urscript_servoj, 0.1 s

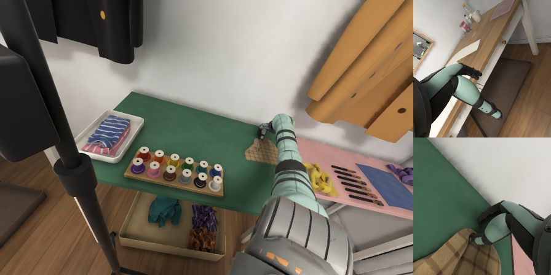R joints 6 65 59 42 62 -66 12, 269 -880 14, 3 -5 -100, 48 -87 6, 33, tips 13 14 105, 18 60 105, 3 60 105. L joints 90 63 -55 95 88 -97 90, 666 220 168, 0 0 -100, -99 -16 0, 81, tips 13 10 103, 18 -89 104, 3 -89 105. Torso joints 110. Base. Head -55 30. Camera 212 -75 497, 31 -71 -63, -78 -57 26
servoj([0.0981, 1.1293, 1.0340, 0.7358, 1.0807, -1.1485, 0.2153]) # right
rq_move(150) # right
set_thumb([0.013, 0.014, 0.105]) # right
set_index([0.018, 0.060, 0.105]) # right
set_middle([0.003, 0.060, 0.105]) # right
servoj([1.5767, 1.1006, -0.9657, 1.6517, 1.5294, -1.7000, 1.5720]) # left
rq_move(0) # left
set_thumb([0.013, 0.010, 0.103]) # left
set_index([0.018, -0.089, 0.104]) # left
set_middle([0.003, -0.089, 0.105]) # left
set_torso([0.110])
set_base([0.000, 0.000, 0.0000])
set_head([-0.9609, 0.5225])

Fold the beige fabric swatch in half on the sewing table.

servoj([0.0986, 1.1269, 1.0328, 0.7356, 1.0783, -1.1423, 0.2139]) # right
rq_move(162) # right
set_thumb([0.014, 0.019, 0.105]) # right
servoj([1.5783, 1.0991, -0.9663, 1.6505, 1.5297, -1.7016, 1.5727]) # left
set_base([0.000, 0.000, 0.0002])
